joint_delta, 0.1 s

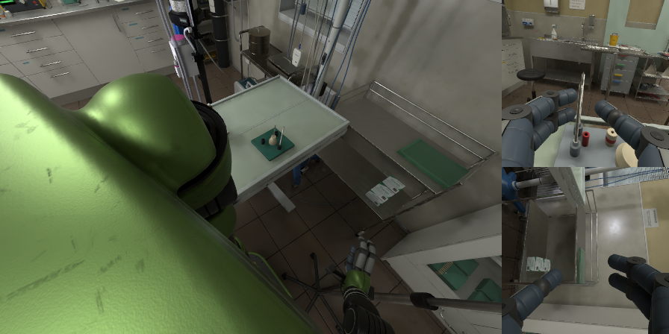R joints -25 -35 144 0 -68 0, 407 -72 127, 90 40 -17, 16 7 99, 49, tips 0 -34 145, 12 33 146, -12 33 146. L joints 82 -19 125 -76 -62 163, -109 539 160, -99 -2 -10, -2 100 0, 20, tips 0 19 146, 12 -17 146, -12 -18 146. Torso joints 585. Base. Head 52 57. Camera 74 56 742, 34 43 -83, 79 -62 0

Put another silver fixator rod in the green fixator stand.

Rt500500500i500500500m500500500 L535513473495495514501t500500500i500500500m500500500 B500500500
